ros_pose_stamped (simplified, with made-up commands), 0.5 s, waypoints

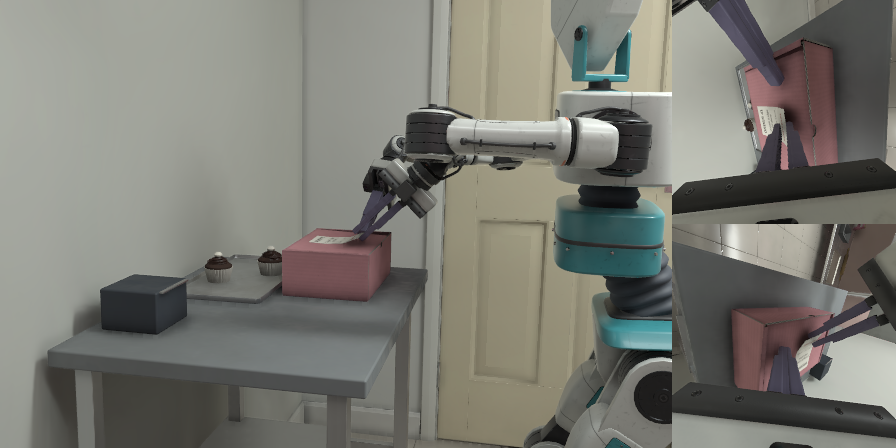R 554 -114 107, 17 74 -65, 0 66 75, 0. L 538 -21 119, 71 0 -71, -71 0 -71, 10. Base. Camera 191 1599 418, 24 -96 -17, -97 -24 1
right_pose: {position: {x: 0.5544, y: -0.1141, z: 0.1075}, orientation: {x: 0.035, y: 0.908, z: 0.409, w: 0.077}}
right_gripper: {position: 0.0000}
left_pose: {position: {x: 0.5383, y: -0.0215, z: 0.1189}, orientation: {x: -0.654, y: 0.652, z: -0.273, w: 0.269}}
left_gripper: {position: 0.0100}
base: {forward: 0.0000, left: 0.0000, turn_left: 0.000}

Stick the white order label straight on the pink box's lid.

right_pose: {position: {x: 0.5557, y: -0.1156, z: 0.1013}, orientation: {x: 0.036, y: 0.911, z: 0.404, w: 0.077}}
left_pose: {position: {x: 0.5399, y: -0.0214, z: 0.1178}, orientation: {x: -0.654, y: 0.653, z: -0.271, w: 0.268}}
